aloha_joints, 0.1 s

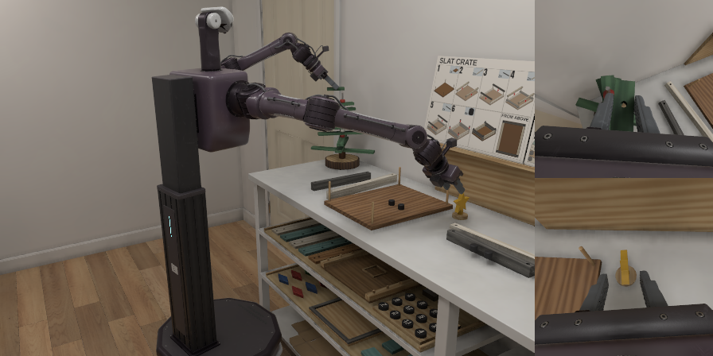R joints 111 91 -131 64 -27 21 -100, 507 -718 117, 70 -5 -71, -7 -100 0, 44. L joints 99 20 -70 67 -69 -7 -85, 694 -6 377, 54 -45 -71, -64 -77 0, 29. Torso joints 732. Base. Camera -929 -1543 668, 59 75 -30, 78 -63 -4
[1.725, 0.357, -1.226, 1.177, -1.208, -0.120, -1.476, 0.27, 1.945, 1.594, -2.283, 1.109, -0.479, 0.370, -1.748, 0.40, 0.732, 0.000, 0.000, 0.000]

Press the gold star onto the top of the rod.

[1.724, 0.358, -1.226, 1.178, -1.208, -0.121, -1.475, 0.00, 1.946, 1.594, -2.282, 1.109, -0.481, 0.369, -1.749, 0.40, 0.732, 0.000, 0.000, 0.000]
